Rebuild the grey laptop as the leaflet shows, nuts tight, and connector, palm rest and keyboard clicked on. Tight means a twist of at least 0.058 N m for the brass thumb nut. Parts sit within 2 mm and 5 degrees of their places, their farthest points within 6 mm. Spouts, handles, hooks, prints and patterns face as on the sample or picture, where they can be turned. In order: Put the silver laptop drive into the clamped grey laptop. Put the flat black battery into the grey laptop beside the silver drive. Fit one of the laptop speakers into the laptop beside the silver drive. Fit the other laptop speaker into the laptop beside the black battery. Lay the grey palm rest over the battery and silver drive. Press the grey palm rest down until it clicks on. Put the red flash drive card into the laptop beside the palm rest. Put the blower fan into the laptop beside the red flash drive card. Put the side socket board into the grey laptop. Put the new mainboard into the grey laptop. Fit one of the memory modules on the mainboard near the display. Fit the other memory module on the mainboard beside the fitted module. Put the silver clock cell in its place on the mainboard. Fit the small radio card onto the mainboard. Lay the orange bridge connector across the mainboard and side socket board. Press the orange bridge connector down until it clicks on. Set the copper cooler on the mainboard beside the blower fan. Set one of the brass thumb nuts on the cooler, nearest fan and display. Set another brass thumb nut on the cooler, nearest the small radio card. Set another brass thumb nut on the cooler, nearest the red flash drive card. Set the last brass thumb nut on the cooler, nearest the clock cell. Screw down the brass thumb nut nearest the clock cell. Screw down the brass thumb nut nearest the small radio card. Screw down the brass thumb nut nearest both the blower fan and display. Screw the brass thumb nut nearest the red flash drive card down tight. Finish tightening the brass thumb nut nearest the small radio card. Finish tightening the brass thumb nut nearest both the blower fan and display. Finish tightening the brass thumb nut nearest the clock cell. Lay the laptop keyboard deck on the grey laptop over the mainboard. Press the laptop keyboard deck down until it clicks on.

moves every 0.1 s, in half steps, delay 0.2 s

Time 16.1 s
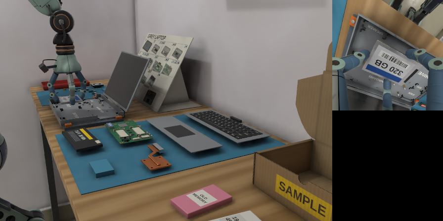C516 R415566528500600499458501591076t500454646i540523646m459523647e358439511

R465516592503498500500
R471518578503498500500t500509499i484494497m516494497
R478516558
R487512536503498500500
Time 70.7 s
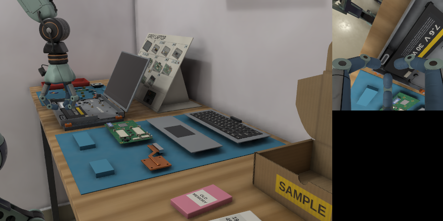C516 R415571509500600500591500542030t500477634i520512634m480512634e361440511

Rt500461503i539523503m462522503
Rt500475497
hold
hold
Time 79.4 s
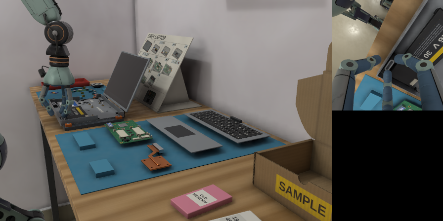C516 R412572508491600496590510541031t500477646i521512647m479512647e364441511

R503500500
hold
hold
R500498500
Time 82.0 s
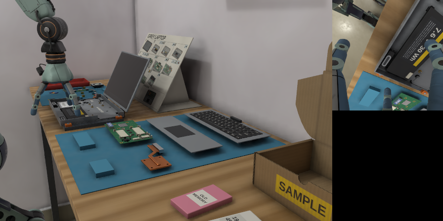C516 R413570509500600500591500541142t500416646i571541647m429540647e359439511

R545500481499480501500t500509501i497498501m503499501
R563498474499472501500t500506502i491495503m509495503
R582498465499464501500t500502500i496498500m503498500
R592498462497460503500t500501499i498499499m502499499
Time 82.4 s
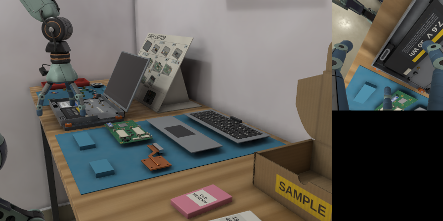C516 R421570505499600499585501552137t500425647i567538647m433539647e367441510

R598498459497458503500i500500498m500500498
R597498460499458501500t500502499i498499499m501499499
R595500459497458500500t500504500m503498500
R595498459497458500500t500504501i495497501m505497501
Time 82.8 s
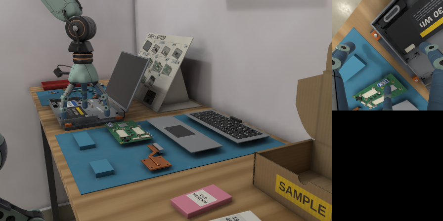C516 R441570497497600498566504575130t500426647i563536647m437536647e382447508

R595498462497458500500t500510502i488493502m513493502
R597498460497458500500t500502500i496498500m503498500
R597498460496458498500t500506501i492495501m508496501
R597498460496458498500t500495498i507504498m493504498
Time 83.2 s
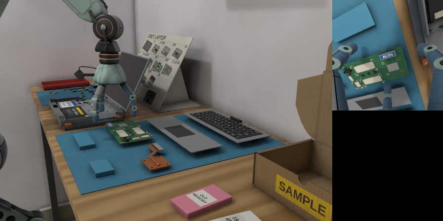C516 R462569488497600495538506592112t500434648i554531648m445531648e397456504

R594498460496458498500t500496499i507504499
R595500459496456498500
R597500460496458498500
R598498459496458498500
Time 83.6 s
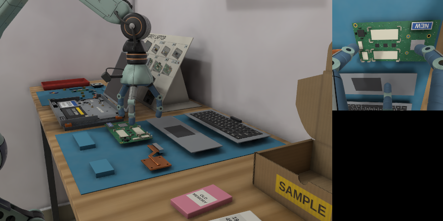C516 R483569479499600492507508599120t500431647i559534647m441534647e409467499

R594500460496458498500
R591500463497460497500
R578502469497466497500
R562504476499474499500
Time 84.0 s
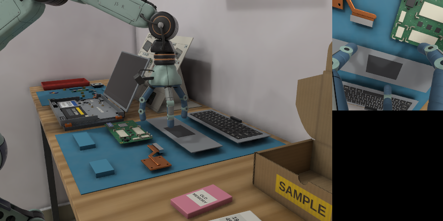C516 R503569470502599489475511596123t500430647i560535647m440535646e422484494

R539506483499484499500
R522506491500492497500
R509500498500496497500
hold
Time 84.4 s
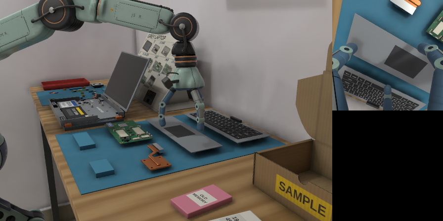C516 R515570465504599489459512590123t500430647i560535647m440535646e428498490

R500500500
hold
R500502500
R497506497
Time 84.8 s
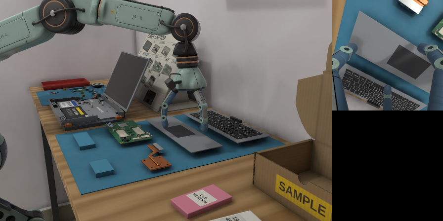C516 R515570465505599489458512590123t500430647i560535647m440535646e428497490

R494514497
R493522495
R495528494
R496526496
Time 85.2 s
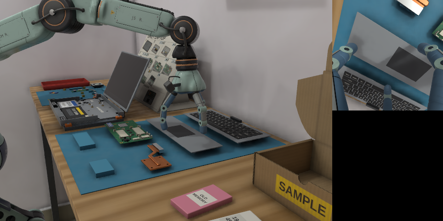C516 R514573464505599489458512590123t500430647i560535647m440535646e427497490

R496524498
R499516499
R500510500
hold
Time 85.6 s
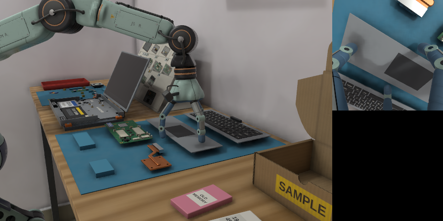C516 R514578464505599489458512590123t500430647i560535647m440535646e427497490

hold
Rt500501500m502499500
Rt500507500i496498500m505497500
Rt500506500
Rm505497501
Ri496498500m505497501
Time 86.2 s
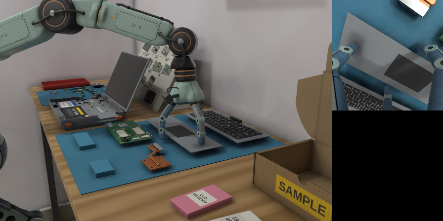C516 R514579464505599489458512590117t500434647i558534647m443533646e428497490

Ri496498500m505497500
Rt500502500i496498500
Rt500503500i501500500m499501500
Rt500503500i501500500
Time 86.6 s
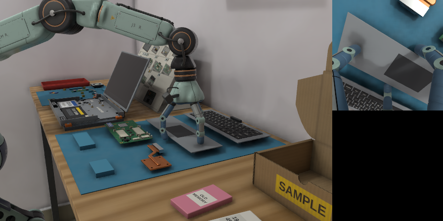C516 R514579464505599489458512590108t500437647i554531647m448530647e428497490

Rt500503500m499501500
Rt500503500
Rt500503500
hold
Rt500498500i498500500m502499500
Rt500502500i493497500m507496500
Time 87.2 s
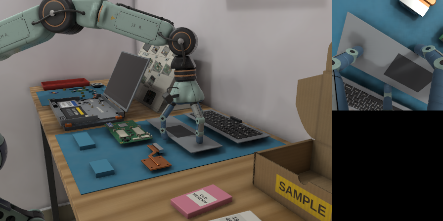C516 R514579464505599489458512590105t500442647i554531647m447530647e428497490

Rt500502500i496498500m504498500
Ri501501500m499500500
Ri501501500m499501500
Rt500501500
hold
Rt500502500
Rt500499500i496498500m504499500
Rt500503500i491496501m509496501
Rt500506500i487493501m513493501
Rm513493500
Rt500505500i488495500
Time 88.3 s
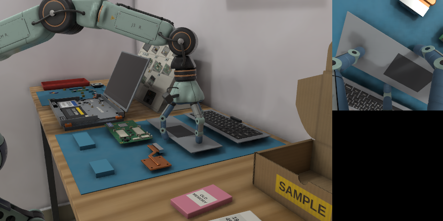C516 R514579464505599489458512590100t500446647i553529647m448529647e427497490

hold
R500498500
R500494500
R500488500
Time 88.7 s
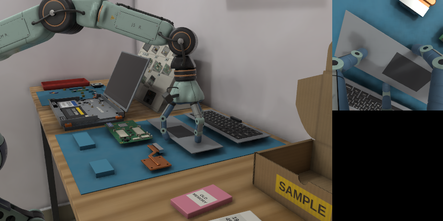C516 R514578464505599489458512590095t500451647i553527647m449525647e427497490

R500484500
R500484500
R500486500
R500490500
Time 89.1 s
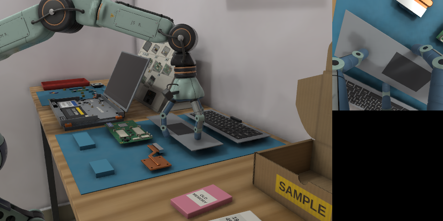C516 R514576464505599489458512590094t500451647i553526647m449525647e427496490

hold
hold
R497500500
R487496498
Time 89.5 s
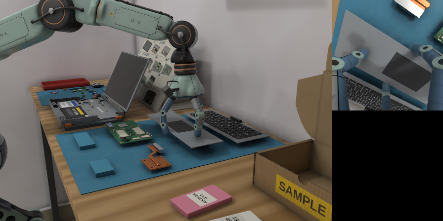C516 R514575464505599489458512590094t500451647i553526647m449525647e427496490

R473490497
R452484498
R429478497
R410474496
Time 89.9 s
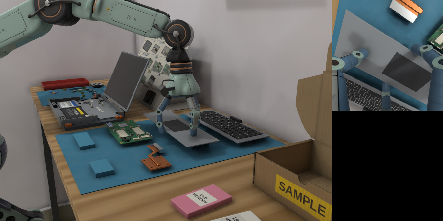C516 R508573463506599489458512590094t500451647i553526647m449525647e423487491

R397474497
R394478500
R396484505
R401492520500500503500
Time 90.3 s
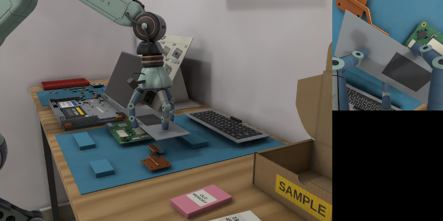C516 R487568463506599489458513590094t500451647i553526647m449525647e408467494

R408498536
R415500556
R420500570
R423500576
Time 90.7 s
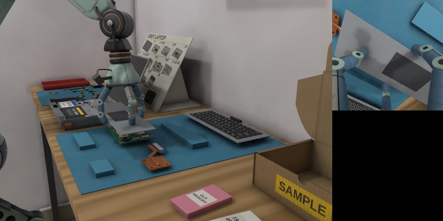C516 R467567470506599488458513590094t500451647i553526647m449525647e395454500

R424500580
R426500582
R424500580500498503500
R424500580
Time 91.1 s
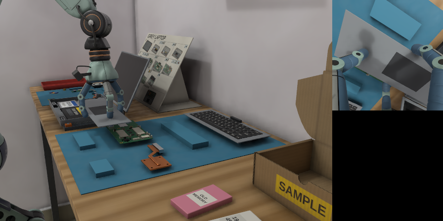C516 R450567487506599488458513590094t500451647i553526647m449525647e382447507

R427500578501500501500
R429502579
R429504579
R429506576
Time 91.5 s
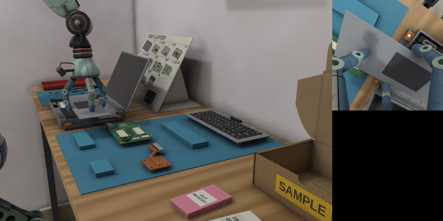C516 R433567505506599488458513590094t500451647i553526647m449525647e369442512

R432510573
R446512560501500501500
R460512548
R478510529
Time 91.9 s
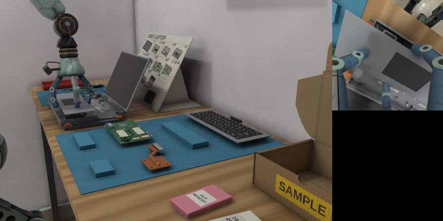C516 R419569521505599488458513590094t500452647i553526647m449525647e361440512

R487508515
hold
hold
hold
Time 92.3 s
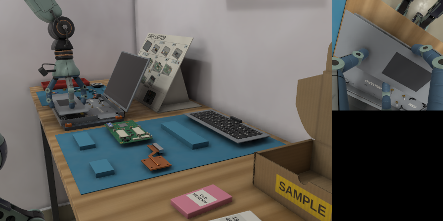C516 R415571525505599488458513590094t500452647i553526647m449525647e361440513

R501502501
R500506503
R500508503
R499510501
